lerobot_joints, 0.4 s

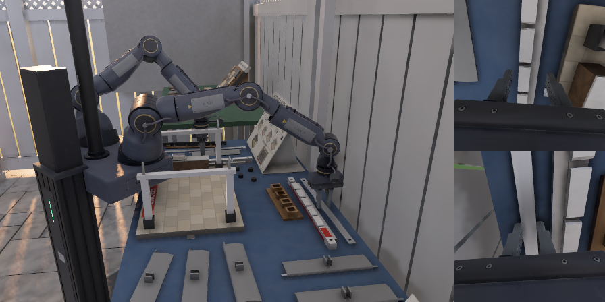R joints 42 67 -30 41 18 60 74, 438 -671 793, 0 0 -100, -75 67 0, 22. L joints -26 67 6 88 -36 42 17, 445 -64 845, -1 0 -100, -68 -74 0, 51. Torso joints 576. Base. Camera -626 -1163 1428, 70 62 -35, 66 -75 -2
{"right_j1.pos": 42.1, "right_j2.pos": 67.5, "right_j3.pos": -30.1, "right_j4.pos": 40.5, "right_j5.pos": 17.5, "right_j6.pos": 59.5, "right_j7.pos": 74.2, "right_grip.pos": 20, "left_j1.pos": -26.3, "left_j2.pos": 66.6, "left_j3.pos": 6.2, "left_j4.pos": 87.7, "left_j5.pos": -35.5, "left_j6.pos": 42.1, "left_j7.pos": 16.8, "left_grip.pos": 47, "t1.pos": 576.4, "forward.pos": 0.0, "left.pos": 0.0, "turn_left.pos": 0.0}

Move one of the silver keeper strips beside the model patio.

{"right_j1.pos": 39.5, "right_j2.pos": 61.0, "right_j3.pos": -30.8, "right_j4.pos": 47.5, "right_j5.pos": 16.7, "right_j6.pos": 59.5, "right_j7.pos": 73.4, "right_grip.pos": 0, "left_j1.pos": -26.3, "left_j2.pos": 66.6, "left_j3.pos": 6.2, "left_j4.pos": 87.7, "left_j5.pos": -35.5, "left_j6.pos": 42.0, "left_j7.pos": 16.8, "left_grip.pos": 47, "t1.pos": 576.5, "forward.pos": 0.0, "left.pos": 0.0, "turn_left.pos": 0.0}
